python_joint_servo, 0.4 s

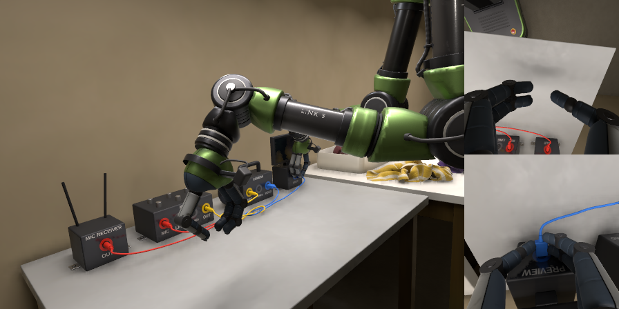R joints 25 7 84 -35 -83 -93, 465 -458 58, 10 5 -99, 31 95 8, 12, tips 0 -17 143, 12 9 145, -12 15 146. L joints 8 -12 118 -35 -86 -122, 401 330 152, 0 0 -100, 34 94 0, 24, tips 0 21 130, 12 -20 130, -12 -20 131. Torso joints 747. Base. Camera 127 771 385, 45 -87 -18, -89 -45 -7
right.servo_j([0.441, 0.116, 1.466, -0.611, -1.449, -1.625])
right.gripper.move(0.012)
right.move_thumb(0.000, -0.017, 0.143)
right.move_index(0.012, 0.009, 0.145)
right.move_middle(-0.012, 0.015, 0.146)
left.servo_j([0.147, -0.207, 2.068, -0.603, -1.498, -2.132])
left.gripper.move(0.024)
left.move_thumb(0.000, 0.021, 0.130)
left.move_index(0.012, -0.020, 0.130)
left.move_middle(-0.012, -0.020, 0.131)
torso.move(0.747)
base.move(0.000, 0.000, 0.000)

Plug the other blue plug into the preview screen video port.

right.servo_j([0.439, 0.116, 1.466, -0.611, -1.451, -1.624])
right.gripper.move(0.033)
right.move_thumb(0.000, -0.025, 0.145)
right.move_index(0.012, 0.024, 0.146)
right.move_middle(-0.012, 0.025, 0.147)
left.move_index(0.012, -0.019, 0.130)
